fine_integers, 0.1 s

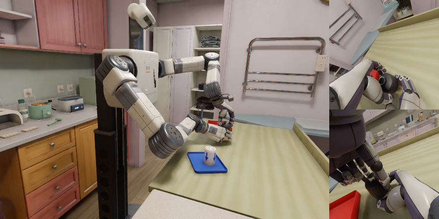R 491 175 914, 30 81 -50, 94 -34 0, 48, tips 15 15 124, 23 78 125, 7 79 125, -10 42 56, -22 42 51. L 493 179 968, 0 0 -100, -62 -78 0, 66, tips 15 -6 125, 24 -87 126, 6 -87 125, -10 -39 63, -22 -40 58. Base. Camera 526 -860 1281, -34 91 -23, 93 35 3
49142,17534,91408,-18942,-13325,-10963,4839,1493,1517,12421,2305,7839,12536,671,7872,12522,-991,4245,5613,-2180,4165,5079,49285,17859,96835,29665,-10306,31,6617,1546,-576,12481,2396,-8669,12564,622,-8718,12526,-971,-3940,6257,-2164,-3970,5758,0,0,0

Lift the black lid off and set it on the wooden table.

49104,17566,91204,-18967,-13341,-10930,3361,1891,6017,10821,2205,5138,11835,523,5551,11795,-1021,4184,5638,-2111,4082,5121,49283,17858,96835,26211,-17289,25,6509,1551,-648,12487,2393,-8640,12565,608,-8666,12519,-1027,-3874,6372,-2180,-3963,5913,-2,-13,2
